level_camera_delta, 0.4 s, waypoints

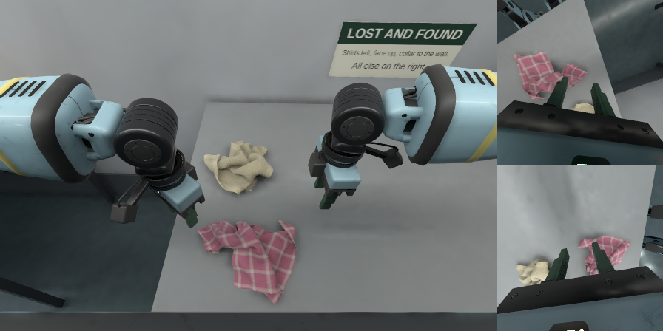R 160 413 282, 0 100 0, 1 0 -100, 44. L -131 407 230, 0 100 0, -77 0 63, 44. Base. Head 0 49. Camera 590, 0 75 66, 100 0 0

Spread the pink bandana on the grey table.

R481517503500472500500 L529520479500555500500 B500500500
